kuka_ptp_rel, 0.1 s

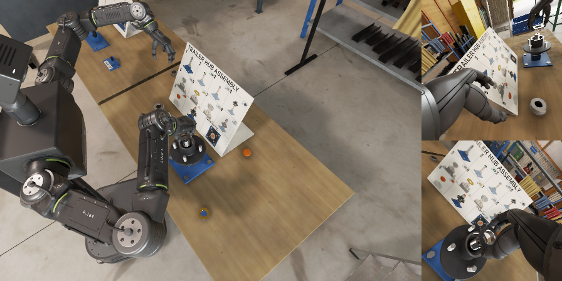R joints 100 45 -87 123 72 -70 53, 471 -70 207, 0 0 -100, 87 50 0, 38, tips 12 13 105, 20 64 105, 5 63 104, -8 36 47, -18 35 42. L joints 112 80 -103 97 124 -68 -15, 471 338 220, -19 -28 -94, -82 58 -1, 60, tips 13 -3 105, 20 -76 106, 5 -76 105, -8 -34 56, -18 -33 50. Torso joints 656. Base. Camera 444 -573 936, 13 52 -84, 96 -29 -3

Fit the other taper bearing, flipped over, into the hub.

R: PTP_REL {A1 -0.59, A2 0.03, A3 -0.32, A4 0.13, A5 -0.82, A6 0.34, A7 0.22}
R: GRIP(23.5)
L: GRIP(60.3)
